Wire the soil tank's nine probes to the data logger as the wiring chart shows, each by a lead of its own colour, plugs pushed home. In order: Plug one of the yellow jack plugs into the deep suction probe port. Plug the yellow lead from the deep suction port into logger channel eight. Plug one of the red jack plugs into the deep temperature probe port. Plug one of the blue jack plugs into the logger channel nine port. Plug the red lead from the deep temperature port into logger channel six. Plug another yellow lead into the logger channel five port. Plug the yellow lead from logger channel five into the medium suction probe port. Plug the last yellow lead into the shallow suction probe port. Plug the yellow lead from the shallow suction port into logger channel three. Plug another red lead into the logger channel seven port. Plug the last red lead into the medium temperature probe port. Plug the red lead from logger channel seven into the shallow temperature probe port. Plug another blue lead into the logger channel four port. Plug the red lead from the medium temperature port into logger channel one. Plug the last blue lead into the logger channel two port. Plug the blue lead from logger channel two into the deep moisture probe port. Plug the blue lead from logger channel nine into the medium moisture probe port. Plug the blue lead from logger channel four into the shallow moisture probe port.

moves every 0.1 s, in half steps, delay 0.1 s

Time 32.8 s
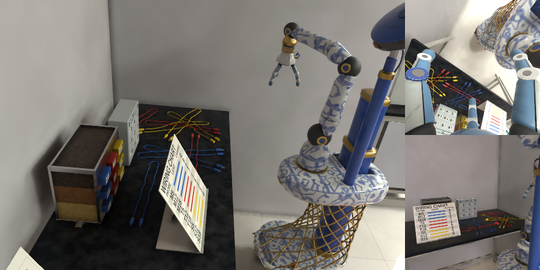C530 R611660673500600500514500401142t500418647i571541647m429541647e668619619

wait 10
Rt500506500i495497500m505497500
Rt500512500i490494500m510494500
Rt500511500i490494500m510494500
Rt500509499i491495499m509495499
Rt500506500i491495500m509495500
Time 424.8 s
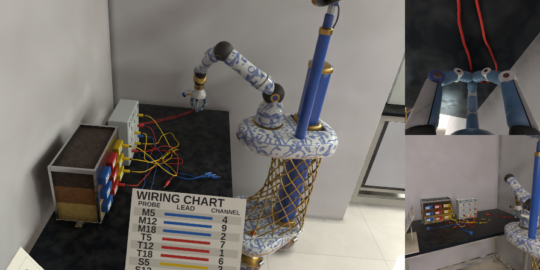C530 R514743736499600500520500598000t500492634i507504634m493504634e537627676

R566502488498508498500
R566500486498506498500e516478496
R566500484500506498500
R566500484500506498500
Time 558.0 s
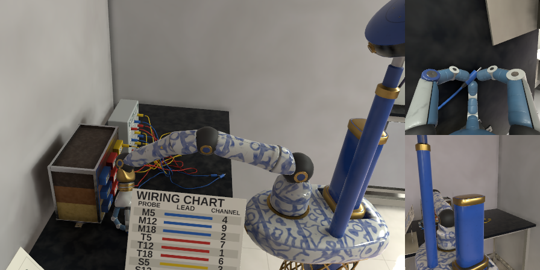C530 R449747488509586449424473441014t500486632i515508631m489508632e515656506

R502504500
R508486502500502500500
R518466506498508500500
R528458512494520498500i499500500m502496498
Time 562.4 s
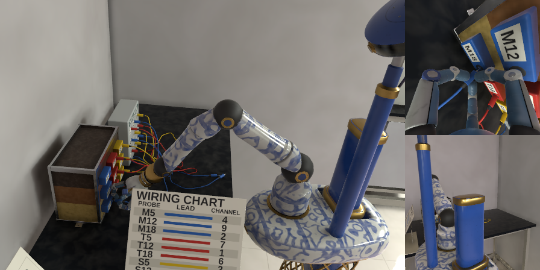C530 R435736516430572504469465588011t500486633i511507631m488507633e529627501

Rm503496498
R498498500t500504498m504496498
Ri499499499m504496497
Rt500504497
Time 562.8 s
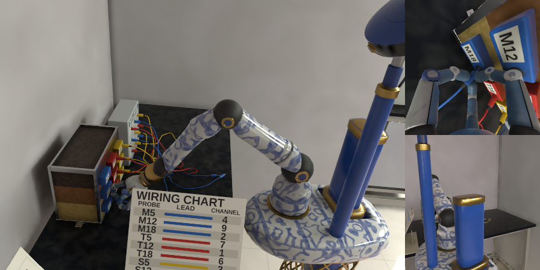C530 R435736516430572504469465588011t500486633i511506631m488507633e529627501

Rt500505496i497498498m506495496
R496498500500500504500t500508494i494497496m510493493
R496496500500500508500t500510493i492496494m512492490
R494496498500500512500i494497496m512491491e498508476
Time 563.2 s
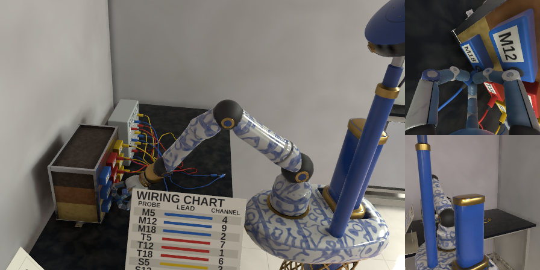C530 R434735516429570504470464588007t500486632i506503627m489507633e529627500

R494496498500500512500t500511494i497498499
R494496498500500512500i499499501
R492496500500500512500
R494496500500500512500t500510492m512490489
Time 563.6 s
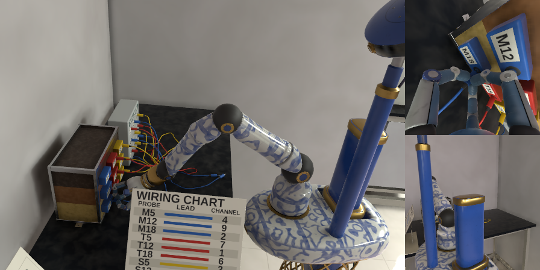C530 R434735516424565504472462588005t500487633i504503626m489507633e528628496

R492494500500500512500
hold
hold
hold
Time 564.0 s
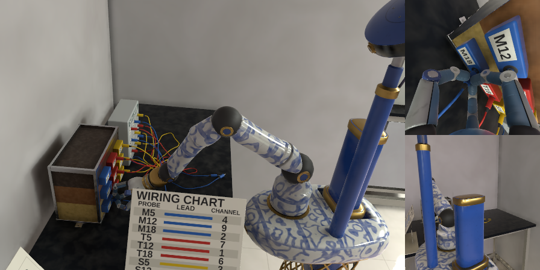C530 R433734516420560505475460588006t500486633i504503626m488507633e528629494

R498498500t500508494i500500501m510492492e500502494
Rt500503498i500499500m503497498e500502494
R500500500498500508500t500499500i501500500m499500500
R502502500498500514500t500498500i501501500m499501500
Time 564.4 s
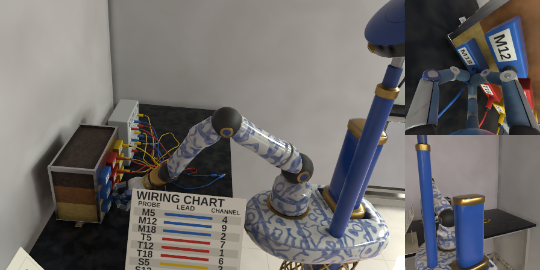C530 R433734516420560504475460588006t500486633i504502626m488507633e528630493

R502506500500500516500t500498500i502502500m498501500
R502506498502500516500t500498500i503502500m498501500
R502506498500500516500t500496500i504502501m496502500
R502504500500500518500t500497500
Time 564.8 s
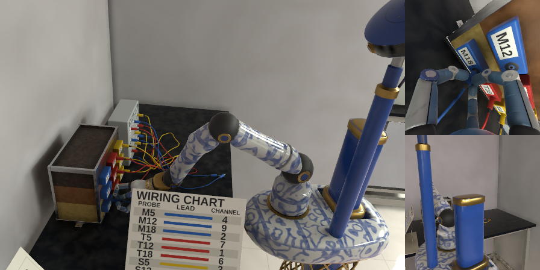C530 R433735516413549505480457588013t500482633i507504627m485509633e525634490

R504506500500500518500i503502502e488528482
R504506498500498518500i505503503m499500500
R502504498500498516500t500501500i505503504
R502504500500500514500i504502503
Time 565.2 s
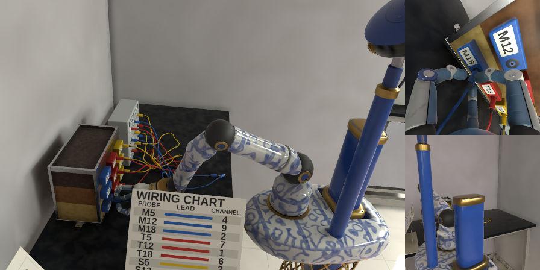C530 R434736516408539504485454588019t500481633i511507629m483510633e523638488

Ri503501502m501500499
R502502500500500504500i502501501
Ri502501501
Rt500503500i499499501m502498500
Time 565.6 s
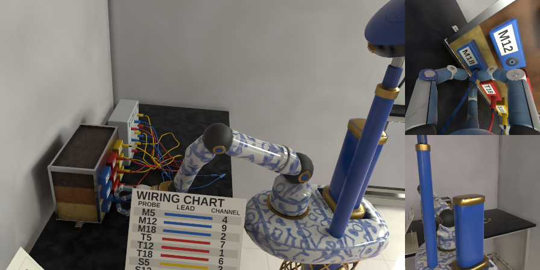C530 R434736516406534504487453588020t500482633i515508632m484510633e522641487

Rt500505500i497498501m504497500
Rt500505500i496498501m504497500
Rt500505500i496498500m504497500
Rt500505500i500500499m502499500
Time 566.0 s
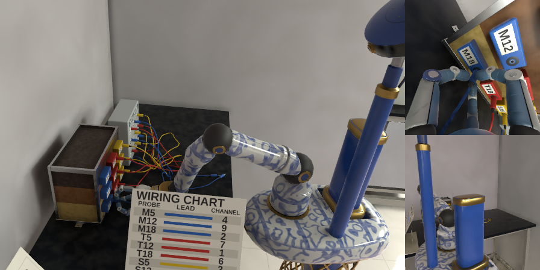C530 R434736516406534504487453588012t500487633i513507633m487507633e522641487

Rt500500499i498499499
Rt500505495i490494493m510495493
Rt500510492i483491488m516491487
R498500500t500511492i483491487m516491487
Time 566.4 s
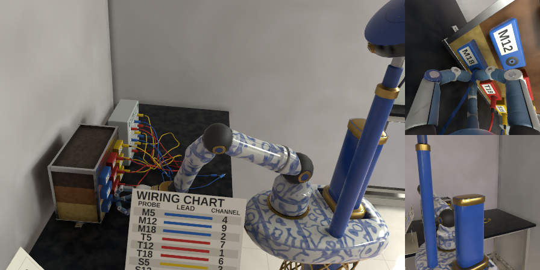C530 R434736516406534504487453588010t500488632i513507633m488506633e522641487

R492502500t500512491i481490484m517491485
R486502502t500513490i479489482m519490483
R480502502t500514490i478488481m520489482
R476504500
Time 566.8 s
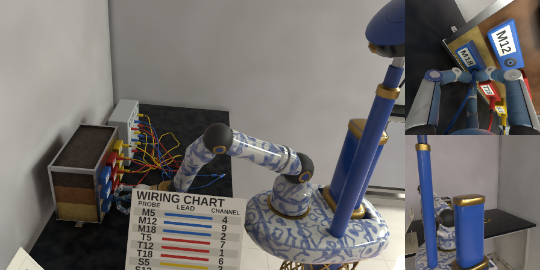C530 R433735516406533505488453587009t500490630i512507631m489506631e522642488

R472504500
R468504500i479488483
R468502500
R464502500
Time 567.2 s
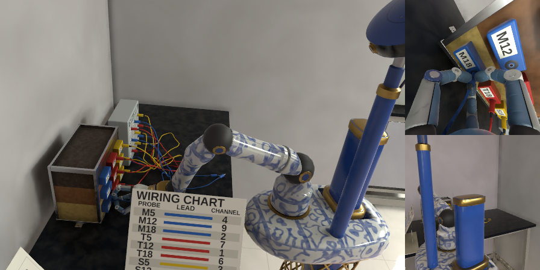C530 R431735516406534505488453588009t500489630i511506629m487505630e521642488

R466504500
R474504500t500511493i485492492m518493489
R484504500500500500500t500504498i495497499m507497497
R494504500t500499500i500500501m501500500
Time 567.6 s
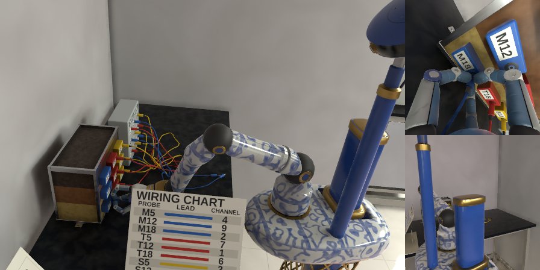C530 R431735516406534505488453587009t500488630i510505626m486504630e521642488

R500506498t500499500i501501501m500501500
R504504500t500499500i502501501m499501500
R506502500t500498500i502501501m499501500
Rt500496500i503502500m497502499
